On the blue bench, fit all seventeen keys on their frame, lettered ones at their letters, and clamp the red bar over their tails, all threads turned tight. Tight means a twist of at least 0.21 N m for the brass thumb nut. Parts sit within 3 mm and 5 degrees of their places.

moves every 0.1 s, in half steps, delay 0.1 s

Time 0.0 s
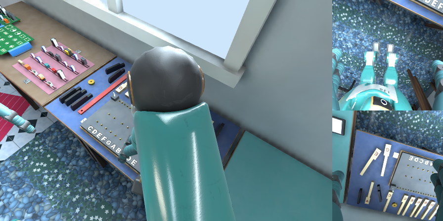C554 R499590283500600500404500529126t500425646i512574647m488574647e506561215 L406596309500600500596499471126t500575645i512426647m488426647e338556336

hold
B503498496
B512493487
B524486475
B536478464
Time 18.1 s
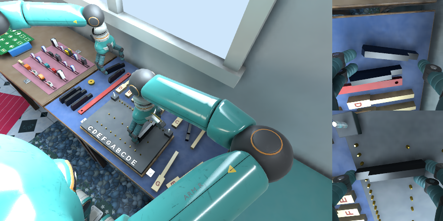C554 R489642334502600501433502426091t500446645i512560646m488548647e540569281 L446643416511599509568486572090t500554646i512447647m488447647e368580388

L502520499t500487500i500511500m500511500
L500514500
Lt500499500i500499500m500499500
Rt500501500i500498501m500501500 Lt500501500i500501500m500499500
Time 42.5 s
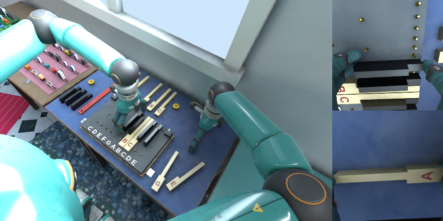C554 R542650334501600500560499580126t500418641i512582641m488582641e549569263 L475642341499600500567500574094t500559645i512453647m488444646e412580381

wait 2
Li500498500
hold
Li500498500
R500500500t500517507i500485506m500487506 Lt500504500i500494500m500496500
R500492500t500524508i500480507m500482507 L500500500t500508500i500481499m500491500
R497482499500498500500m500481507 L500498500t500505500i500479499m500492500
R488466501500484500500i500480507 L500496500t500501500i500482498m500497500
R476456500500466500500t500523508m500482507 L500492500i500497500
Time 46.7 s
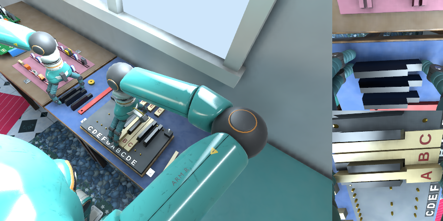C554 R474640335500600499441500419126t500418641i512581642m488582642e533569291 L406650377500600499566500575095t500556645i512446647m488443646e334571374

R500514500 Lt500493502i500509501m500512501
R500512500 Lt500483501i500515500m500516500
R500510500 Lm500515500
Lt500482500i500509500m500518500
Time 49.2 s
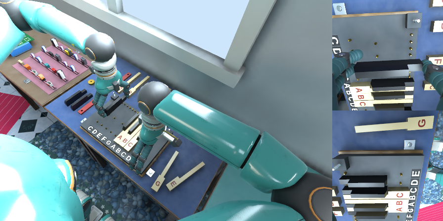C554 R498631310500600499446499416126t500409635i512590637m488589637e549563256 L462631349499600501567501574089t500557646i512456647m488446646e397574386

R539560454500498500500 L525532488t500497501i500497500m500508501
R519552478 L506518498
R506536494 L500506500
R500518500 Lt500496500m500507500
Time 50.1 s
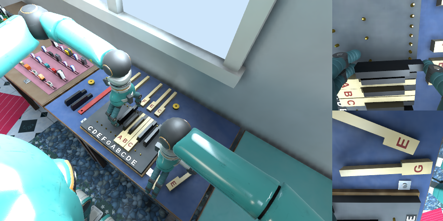C554 R507645299500600499447499415126t500409635i512590637m488589637e553570242 L470638345499600501568500573092t500559645i512453647m488446646e406578384

R502506503 L497508495499500498500
R501506504 L498512497t500495501
R499508503 L498512501
R500516500 L500510500
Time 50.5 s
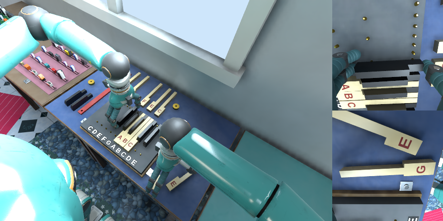C554 R508646299500600499447499415126t500409635i512590637m488589637e553570243 L469640344500600501568500574092t500559645i512453647m488446646e405579384

R500522500t500503503i500495504m500497503 L500510500t500496501m500506501
R500520500t500510507i500494504m500491507 L500510500t500499500m500502500
R500514500t500506504i500494504m500495504e501502504 L500508500t500501500i500499500m500499500
Rt500506504i500494504m500493504e499498503 L500504500m500499500
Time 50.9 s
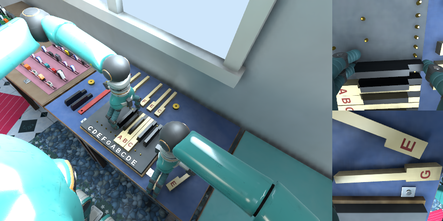C554 R508650299500600499447499415126t500415639i512586640m488585640e553572243 L469642344500600501568500573092t500559645i512453647m488446646e405580384

Rt500501500i500497501m500497501
Rt500507503i500494502m500493503 Li500499500
Rt500513506i500491504m500489505
Rt500516507i500490505m500488505 Li500498500
hold
Ri500489505m500488505
hold
Li500497501
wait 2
R500494500t500517507i500487505m500485506 Lt500507500i500484500m500492500
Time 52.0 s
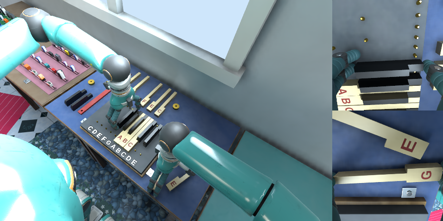C554 R508650299500600499447499415126t500418641i512582642m488582642e553572244 L469642344500600501568500573094t500560645i512452647m488445646e405580384

R500482500t500518507i500486505m500484506 L500500500i500479498
R500462500 L497498499t500504500i500478497
R497444502i500488505m500485506 L498494501t500499500i500491498m500498500
R485430517 L500486500i500502500
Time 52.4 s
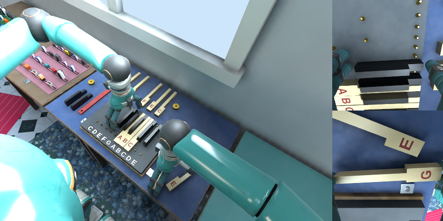C554 R508646299500600499447499415126t500418641i512581642m488581642e553570243 L469642344500600501568500573113t500566645i512434646m488438646e405580384

R469426536e489464544 L501480502t500501500i500504501m500498500
R447440557498502501500 L503470515t500510500i500495501m500489500
R432458575499504498500 L506462534500498500500t500518496i500484496m500483496
R423474583499504498500 L512464564498494501500t500520492i500479491m500478491
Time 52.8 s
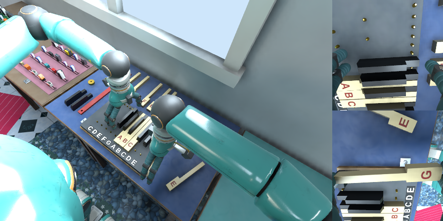C554 R501631307499600499447499415126t500418641i512582642m488582642e550564252 L469637345500600501568499573117t500568645i512433646m488433646e405578384

R420486585500506500500e454488618 L515472591498494501500t500514493
R418498586t500516506e445494612 L516480607500494500500t500509495e479486505
R422508584500504500500e442506604 L519490615500492500500t500505497
R429518574501504502500e442514590 L520508616499492498500t500502498
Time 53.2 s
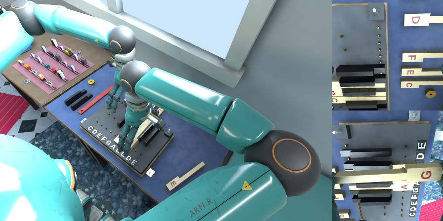C554 R483628325500600498444499417126t500418641i512582642m488582642e540562278 L472631364499600500565501576126t500587638i512413638m488413638e400575385

R444528560503504501500e454516567 L518528609500492500500
R465528538e467514544 L515548586
R483524518 L510564558500496500500
R494514506 L506558530
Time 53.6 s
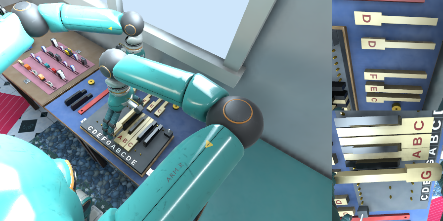C554 R470633338500600499442499419126t500418641i512582642m488581642e529565294 L476636387499600499561501580126t500589636i512412637m488412638e401578385

L502536511
L500518500
L500506500
hold
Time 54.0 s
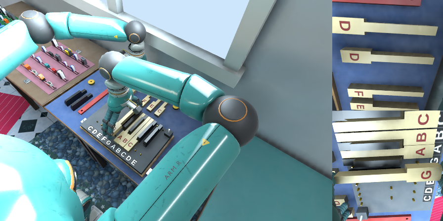C554 R470634339500600499442499419126t500418641i512582642m488581642e529566294 L477645391499600499560502580126t500589636i512412637m488412638e402583385

hold
R499502498 L499502498
R499504498 L497506499
R499510498 L497508502
R500516500 L498510501
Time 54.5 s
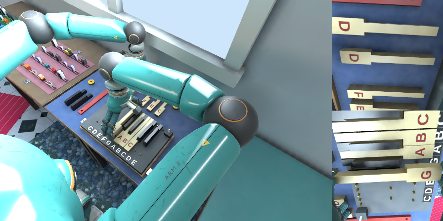C554 R469635339500600499442499419126t500418641i512582642m488581642e529566294 L477646391499600499560501580126t500589636i512412637m488412638e402583385

R500518500 L500518500
R500518500 L500524500t500497502i500504503m500504503
R500516500 L500520500t500497502m500505503
R500514500 L500514500t500497502i500505503m500505503
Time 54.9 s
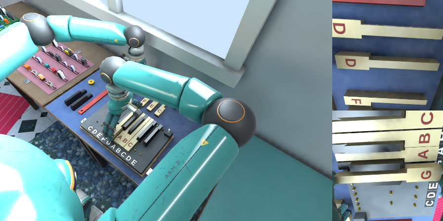C554 R469639339500600499442499419126t500418641i512582642m488581642e529568295 L476649391499600499560501580126t500589636i512412638m488412638e402585385

R499514498 Lt500497502i500505503m500505503
R500512500 Lt500498502i500504503
R501510502 Lt500498502i500503502m500503502
R501510502 Lt500498501i500502501m500501501
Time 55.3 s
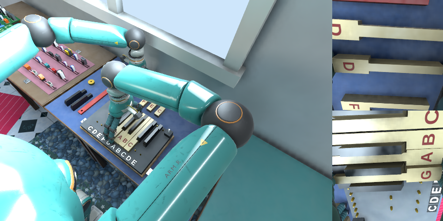C554 R469642339500600499442499419126t500418641i512582642m488581642e529570295 L476651391499600499560501580126t500586639i512417641m488418641e402586385

R500506500i500489504 Lt500488505i500509503m500508503
Lt500479508i500516506m500516506
Lt500477508i500518506m500519506
Rt500518507i500488505 Lt500477509i500519507m500519507
Rt500519507i500487505m500483506
hold
Lt500477508
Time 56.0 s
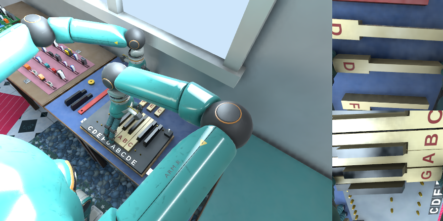C554 R469643339500600499442499419126t500418641i512581642m488581642e529571296 L476651391500600499560501580126t500583640i512420642m488420642e402586385

Rt500520507
Rt500515506i500490504m500487505
Rt500505502i500497502m500496502
R500500500t500499500i500501500m500501500
R500498500t500498499i500502499m500502499
R500494500t500497498i500503498m500503498 L500500500t500480507i500517506m500517506
R500486500t500497497i500503497m500503497 L500492500t500481507i500516506
R503476498t500498498i500502498m500502498 L501478497t500482507m500516506
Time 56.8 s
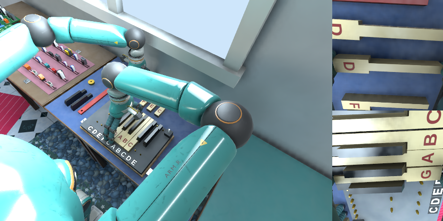C554 R469642339500600499442499419126t500415639i512585640m488584640e529570296 L476651391499600499560501580126t500583640i512420642m488419642e402586385

R513462491500502500500t500495496i500504497m500505496 L502456489i500515506
R529452478500506500500e523464466 L504440478t500483507m500515506
R555458456500512500500i500503498 L511436444
R577472436500516500500t500498499i500502499 L516440412i500514505m500514505
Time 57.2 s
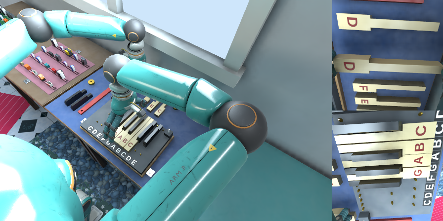C554 R474633335500600500439500421126t500410635i512588637m488589637e531566291 L477640387500600499559501580126t500584640i512420643m488420643e402582385

R591490424500516500500 L520454390501500502500t500483507i500513505m500513505
R596500421500518500500e557496384 L522464382
R596512421498520501500e548502378 L520476376i500512505
R595518422498518501500e539506372 L521482373t500481507i500514505m500514505
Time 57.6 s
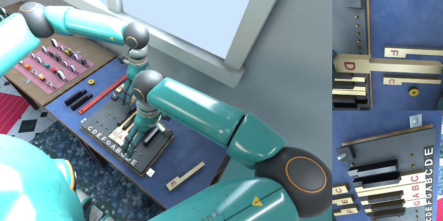C554 R494631319499600500429500430126t500409635i512590636m488590636e545563269 L481631363499600500560501580126t500584640i512420643m488420643e407576383

R595526422497518499500e527510376 L523492373t500480508i500515506m500515506
R592530426499518498500e515508379 L523496376t500479508m500516506
R582538433500516500500e506510390 L520510386t500478508i500517506m500517506
R570540443500514500500 L516518402
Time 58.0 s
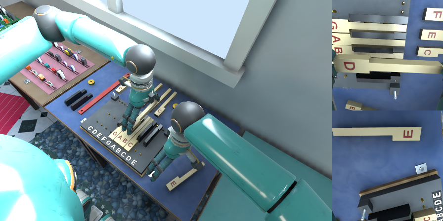C554 R515638302499600500420499440126t500409635i512590636m488590636e552565241 L486630335499600500560501580126t500583640i512420643m488420643e421574376

R548536463 L511524435t500479508i500516506
R525530483499504498500 L507524467t500480508m500516506
R509516496 L502514489
R500504500500502500500 Lt500482507i500514505m500515505
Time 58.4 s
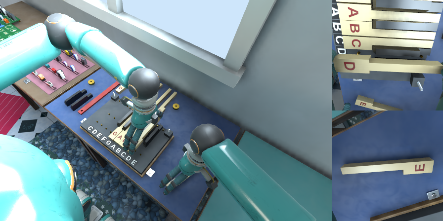C554 R524645295499600499417499444126t500409635i512590636m488590636e551567228 L488634323499600499559501580126t500583640i512420643m488420643e429576370

Lt500484507i500513505m500513505
R500500500 Lt500485506i500512504m500512504
R500502500 L500500500i500511504
R500506500 L499502498500502500500
R501512497 L499504498t500481508i500514506m500515506
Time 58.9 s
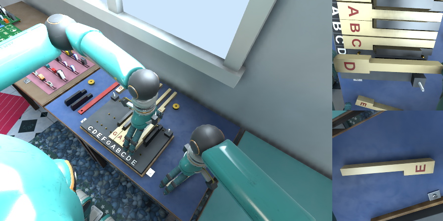C554 R524645295499600500416499445126t500409635i512590636m488590636e551567228 L488634323499600499560501580126t500584640i512420643m488420642e430576370

R502518499 L499510498t500478508i500517506m500518506
R500522500t500503503i500496504m500497503 L500516500t500477508i500518506m500519507
R500520500t500510507i500495504m500490507 L500518500t500476508i500520506m500520507
R500514500t500506504i500494504m500494504 L500518500
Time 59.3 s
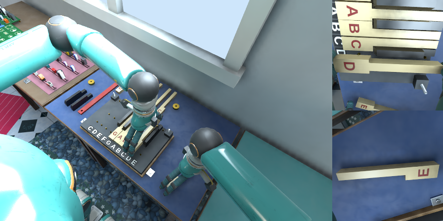C554 R525649295499600500416499445126t500409635i512589637m488590637e552569229 L488637322499600499560501580126t500583640i512420643m488420642e430577370

Rt500506504i500493504m500494504 L500518500
Rt500504502i500494503 L498516501
Rt500513506i500488505m500490505 L498514501t500478508i500518507m500519507
Rt500523508i500482506m500482506 L500512500t500479508i500517507m500518507
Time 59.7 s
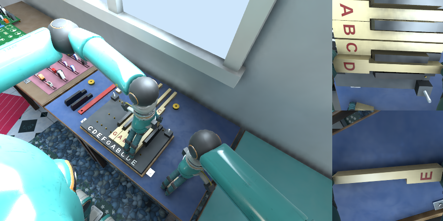C554 R525650295499600500417499445126t500416640i512583642m488584641e552569229 L488640322499600499560501580126t500583640i512420642m488420642e430580370

R500502500t500523508i500481507m500481507 L502510499t500480507i500516506m500517506
Rt500523508m500481507 L501510502t500482507i500515505m500516506
Rt500524508i500480507m500480507 Lt500484507i500513505m500514506
Rt500525508 Lt500486506i500511504m500513505
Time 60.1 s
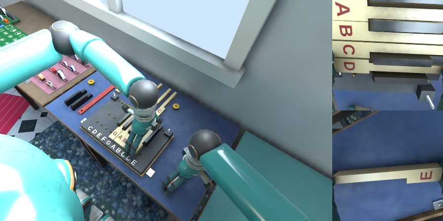C554 R525650295499600500417499445126t500418641i512581642m488582642e552569229 L488643322499600499560501580126t500583640i512420643m488420642e430581370

Rt500524508
Lt500486506m500512505
Rt500522508i500482507m500482507 Lm500513505
Rt500520507i500483506m500483506 Lt500484507i500513505m500514505
Rt500518507i500485506m500485506 Lt500487505i500510504m500511504
Rt500517507i500486506m500486506 Lt500496502i500503502m500504502
Rt500516506m500487505 L501498502t500501500i500499500m500499500
Rt500515506i500487505 L500496500t500502499i500498499m500498499
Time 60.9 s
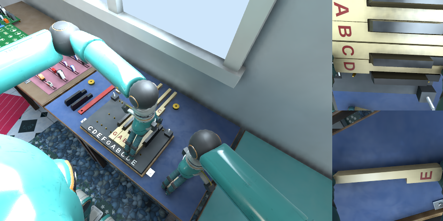C554 R525650295499600500417499445126t500418641i512581642m488582642e552569229 L488643323499600499560501580126t500584640i512419642m488419642e430581370

R500502500m500488505 L500494500t500503498i500497498m500497498
R498494501 L500486500t500503497i500497497m500496497
R493484504500498500500t500516506i500486505m500487505 L500476500t500499501i500505503m500505503
R481470518500494500500 L500456500t500501500i500511506m500512506
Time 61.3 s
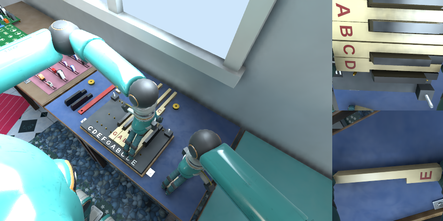C554 R524650295499600500417499445126t500418641i512581642m488582642e552569229 L488641323499600499560501580126t500587638i512416641m488416640e430580370

R465458531500488500500t500517507m500486506 L493442504t500502499i500510506
R448448545500484500500t500519507i500485506m500485506e499484563 L460450527i500511504m500511504
R435442558500480500500t500520507i500484506m500484506e495476583 L427464549499502498500t500501499i500510502m500509502
R425442567500476500500 L405480564499504498500i500506501
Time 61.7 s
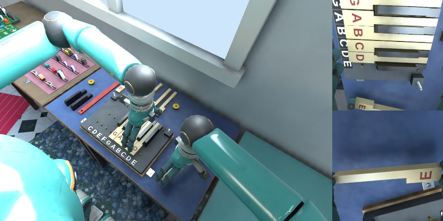C554 R517641301499600500421499438126t500418641i512581642m488581642e552567237 L484631325499600499560501580126t500589637i512426646m488427646e426574373

R420448571500476500500t500519507m500485506 L399490568500504500500i500504500m500505500e390492555
R422470567500476500500 L394498569499504503500t500494504i500503501m500503501e381490546
R431492558500480500500 L394500569499504503500t500482509i500513502m500513502
R458512538501488502500 L397504569501504502500t500487508i500501500m500501500
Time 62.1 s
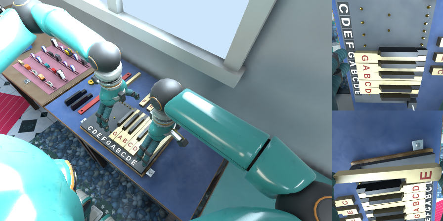C554 R500631316499600500434499425126t500418641i512581642m488582642e548563260 L462628340500600499563501578126t500588638i512434647m488435647e402572384

R484524516501494502500 L397508569501504502500t500486505i500498499
R497520502t500518507i500485506 L398510566i500495498
L399514565500504500500m500497499
L399522568t500496499
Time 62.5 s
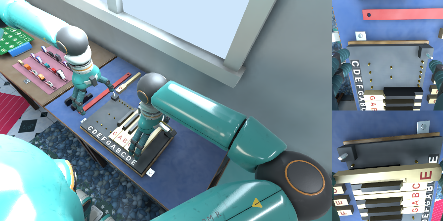C554 R494634321499600500438499421126t500418641i512581642m488582642e546565268 L440629355500600499565501576116t500570646i512436647m488437647e372572388

L400528567501504502500t500490502i500507501m500507501
Rt500517506i500486505m500486505 L412534559t500498500i500499500m500500499
Rt500516506m500487505 L429540548500502500500m500499500
Ri500487505 L454538531m500496499
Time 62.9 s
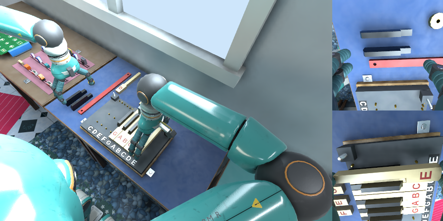C554 R494634321499600500438499421126t500418641i512581642m488582642e546565268 L419635369500600500567500574107t500563647i512439647m488439647e344571380

Rt500518507i500486505m500486505 L478530514
R500500500t500519508i500485506m500485506 L495518503501500502500
hold
L500500500
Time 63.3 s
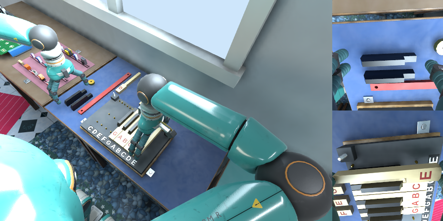C554 R494634321499600500438499421126t500418641i512581642m488581642e546565268 L412642373500600499567500574113t500566646i512435647m488435646e338571377

Rt500518507m500486506
Rt500516506i500487505m500488505
R502500499t500514506i500488505m500489505 L503502501
R502502499499500498500t500513505i500489504m500489504 L504506502500502500500
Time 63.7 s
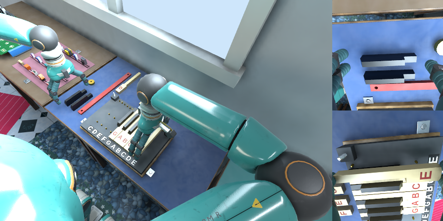C554 R494634321499600500438499421126t500418641i512581642m488582642e546565268 L412642373500600500567500574113t500566646i512435647m488435646e338571377

R501510497m500490504 L504514502e505502504
R499516498t500512505i500490504 L503522501e505500504
R500518500t500513505i500489504m500490504 L502526499
R500518500t500514506i500489505m500489505 L499526498t500495500i500504500m500505500
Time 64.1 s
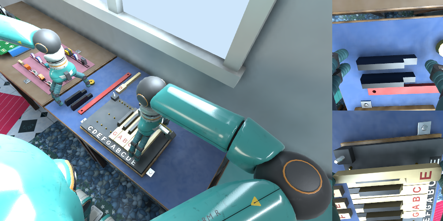C554 R494637321500600499438499421126t500417641i512581642m488582642e546566269 L413646374500600500568500574113t500566646i512435647m488435646e339572377

R500518500 L497520499t500487500i500512500m500513500
R500516500 L500512500
R500512500 L501506502i500509500m500505500
R500512500m500489504 Lt500507500m500500501
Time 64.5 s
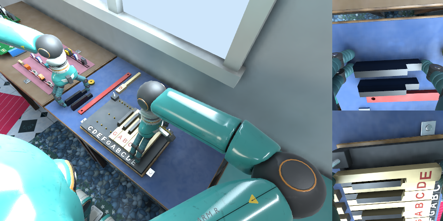C554 R494640321500600499438499421126t500417641i512581643m488582642e546568269 L413649373500600500568500574094t500556646i512445647m488443646e340573378

R500512500 Lt500502501m500507501
R501510502t500512505i500490504m500490504 Lt500494501i500506500m500512501
R501506502m500491504 Lt500482500i500513500m500517500
Rt500513506m500490504
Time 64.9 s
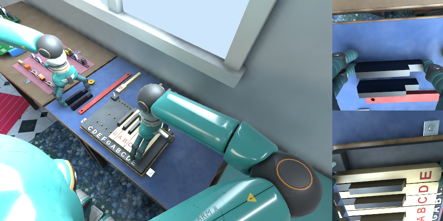C554 R494643321500600499438499421126t500417641i512581643m488582642e546570270 L413650374500600500568500574093t500558646i512451647m488446647e340574378

Rt500514506i500489505 Lt500482500i500510500m500519500
Rm500489505 Lt500484500i500504500m500519500
L500500500t500489500i500498500m500517500
Rt500513505i500489504m500489504 Lt500492500i500494500m500514500
Rt500512505m500490504 Lt500495500i500492500m500513501
